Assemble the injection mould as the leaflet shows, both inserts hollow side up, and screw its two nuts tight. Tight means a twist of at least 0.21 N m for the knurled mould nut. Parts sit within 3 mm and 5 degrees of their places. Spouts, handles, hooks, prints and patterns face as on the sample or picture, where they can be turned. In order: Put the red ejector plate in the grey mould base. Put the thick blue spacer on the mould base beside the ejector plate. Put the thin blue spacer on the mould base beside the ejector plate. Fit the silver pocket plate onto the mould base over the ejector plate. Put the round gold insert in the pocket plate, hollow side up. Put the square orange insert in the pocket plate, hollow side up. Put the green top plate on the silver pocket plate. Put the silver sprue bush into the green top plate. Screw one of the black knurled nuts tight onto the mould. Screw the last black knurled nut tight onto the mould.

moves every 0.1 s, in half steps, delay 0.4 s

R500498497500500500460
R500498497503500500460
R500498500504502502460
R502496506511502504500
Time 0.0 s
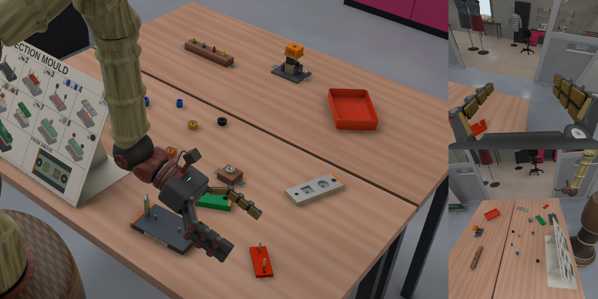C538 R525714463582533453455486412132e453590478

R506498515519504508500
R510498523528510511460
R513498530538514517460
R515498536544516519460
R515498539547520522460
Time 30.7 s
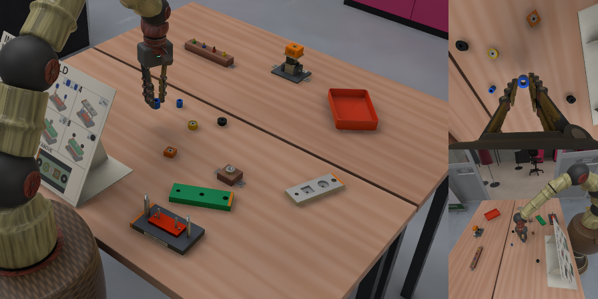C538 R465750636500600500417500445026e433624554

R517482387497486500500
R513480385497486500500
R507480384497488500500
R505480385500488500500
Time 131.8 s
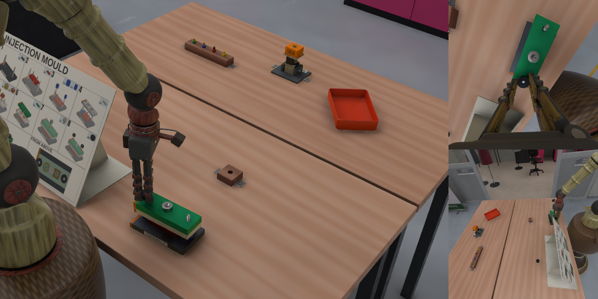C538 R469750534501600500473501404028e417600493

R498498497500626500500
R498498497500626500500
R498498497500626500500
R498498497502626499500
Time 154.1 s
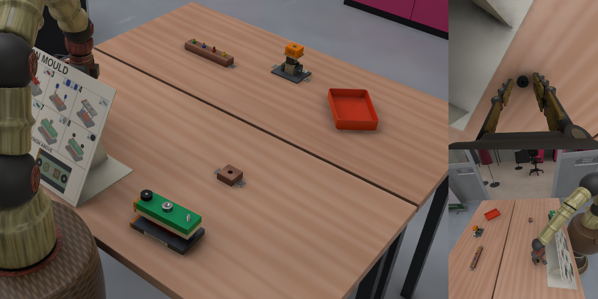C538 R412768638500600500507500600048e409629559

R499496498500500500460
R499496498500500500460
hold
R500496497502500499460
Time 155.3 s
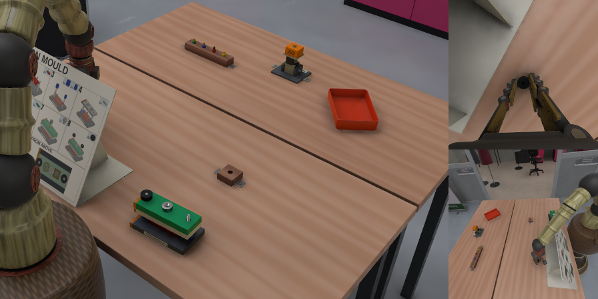C538 R412769638500600500507500600028e409629559

hold
R499492496
R499484496
R504470495500498500500
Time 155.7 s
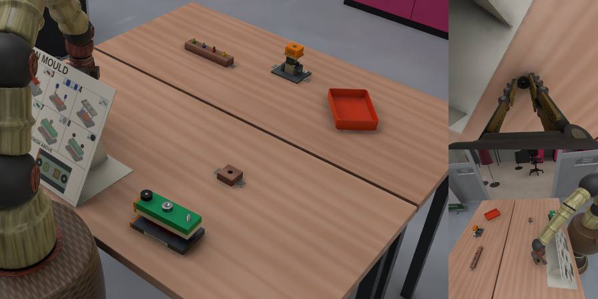C538 R412769638500600500507500600028e409629559

R510458493500494500500
R523448485500486500500
R537442476500476500500
R557440466498464501500
R570442457498454501500
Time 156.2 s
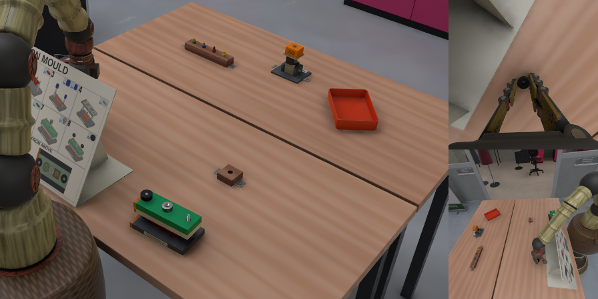C538 R413765638500600500506500600028e409628558

R576444452500448500500
R576446447500448500500
R574446446499446498500
R573448444499446498500
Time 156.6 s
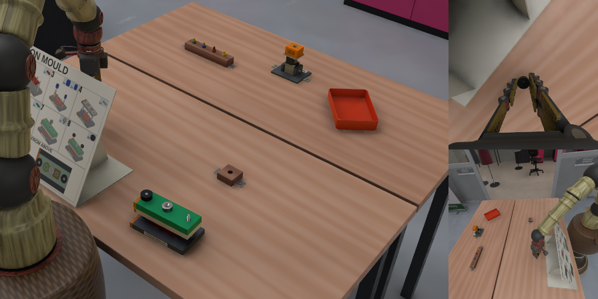C538 R420756634500600501490499599028e412621551

R572448443499444498500
R571450438497442500500
R570456434499442498500
R569464429499440498500
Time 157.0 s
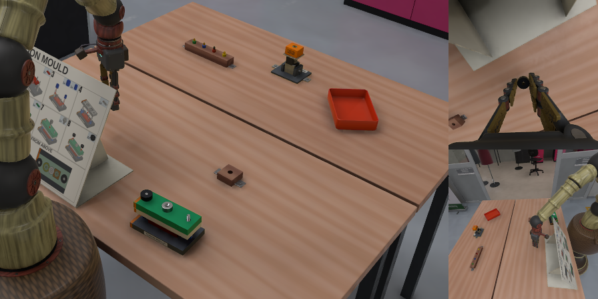C538 R437744622499600501450499587028e418614540

R569474425499438498500
R567486423497436500500
R566498419497436500500
R564506416500436500500
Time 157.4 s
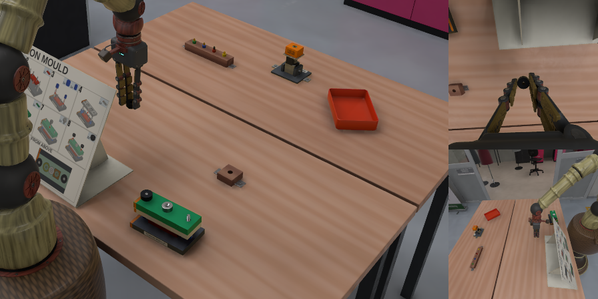C538 R452735610499600501420499560028e421608529

R560508411500434500500
R556508409499434498500
R554506409499434498500
R550508407499434498500
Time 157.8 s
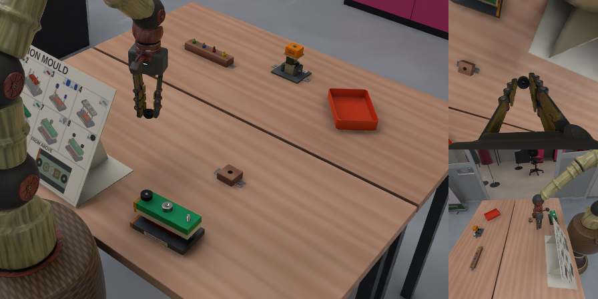C538 R464733597499600500403499525028e424605519

R546508405499434498500
R543508402499434498500
R539508400500436500500
R536508399500436500500
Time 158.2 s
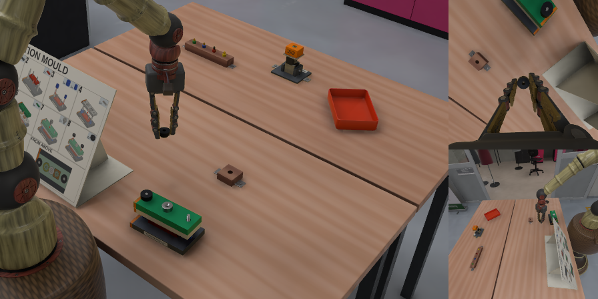C538 R477735577499600501404499473028e426604511

R533508399499436498500
R529508397499436498500
R525508398499438498500
R521508396499440498500
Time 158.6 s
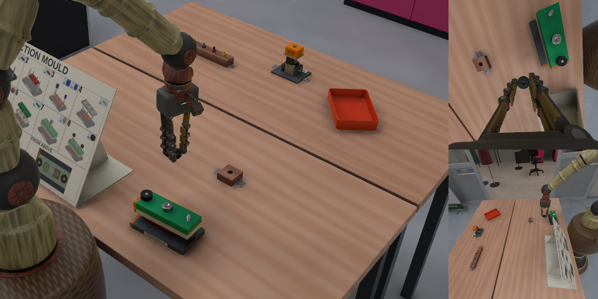C538 R486738557499600501425500433028e426602503

R518508398497442500500
R516510405497446500500
R512514423497456500500
R508518444499468498500
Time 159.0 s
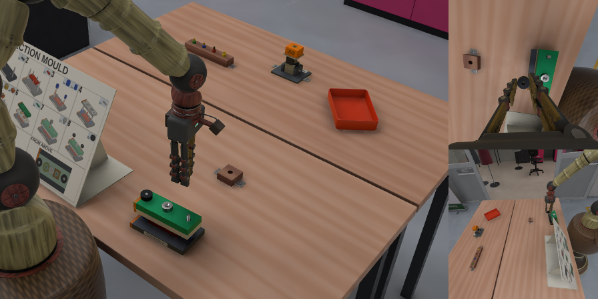C538 R492740537500600501461501408028e425601496

R503516468499482498500
R499512486500492500500
R499506496
hold
